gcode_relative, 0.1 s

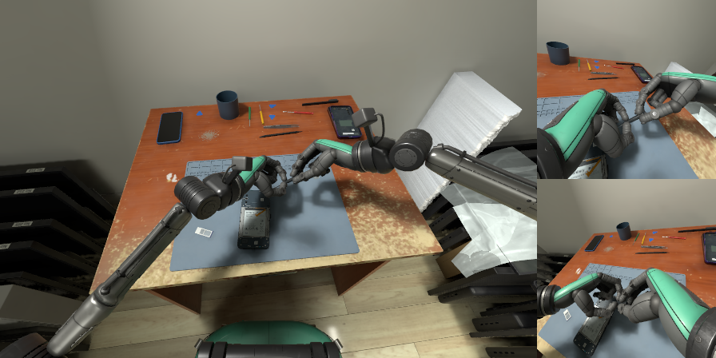R 458 -62 864, -25 71 -66, 97 18 -18, 0, tips 15 35 125, 21 50 123, 5 49 121, -9 33 67, -19 34 62. L 457 -42 832, 0 -80 -60, -100 0 0, 0, tips 17 -36 106, 19 -53 108, 7 -44 67, -10 -42 60, -21 -40 55. Base. Head 0 44. Camera 148 0 1258, 60 0 -80, 0 -100 0

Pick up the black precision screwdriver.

T1 G91 G1 X0.0 Y0.0 Z0.0 A0.0 B0.0 C0.0 S0.4
T2 G91 G1 X0.0 Y0.0 Z0.0 A0.0 B0.0 C0.0 S0.1
